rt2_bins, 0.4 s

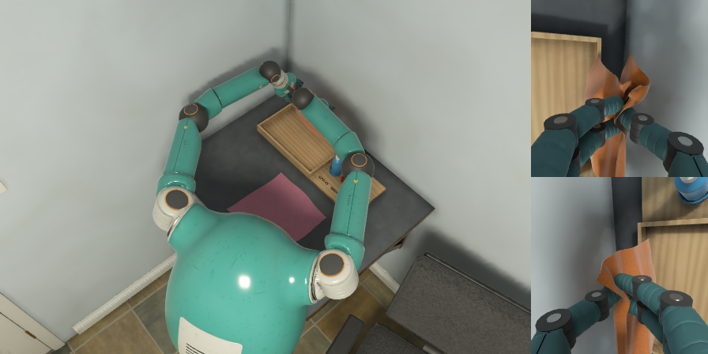R 679 1 184, 48 -23 -84, -76 37 -54, 0, tips 0 -8 146, 12 3 148, -12 6 147. L 749 147 183, 49 -23 -84, 76 -37 54, 0, tips 0 8 146, 12 -5 148, -12 -3 147. Base. Camera -445 -296 1550, 50 24 -83, 41 -91 -2

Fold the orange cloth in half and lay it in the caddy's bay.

0 126 127 121 128 128 128 254 128 128 128 128 128 128 128 128 128 127 128 123 128 128 128 255 128 128 128 128 128 128 128 128 128 128 128 128
